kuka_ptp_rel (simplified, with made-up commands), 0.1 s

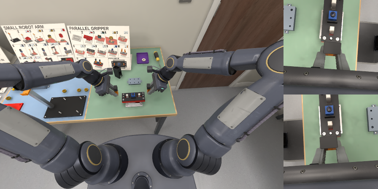R joints 16 27 30 113 -8 43 -74, 406 -77 119, -1 47 -88, 100 2 0, 21. L joints 21 23 27 113 -3 45 -83, 406 121 119, 0 -47 -88, -100 0 0, 21. Torso joints 431. Base. Head -4 58. Camera 41 -5 671, 53 -4 -85, -7 -100 0

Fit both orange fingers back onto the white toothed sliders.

R: PTP_REL {A1 -2.79, A2 1.08, A3 -0.38, A4 -0.54, A5 -0.74, A6 -0.77, A7 2.79}
R: GRIP(0.0)
L: PTP_REL {A1 -2.62, A2 1.05, A3 -0.16, A4 -0.10, A5 -0.73, A6 -1.19, A7 2.83}
L: GRIP(0.0)
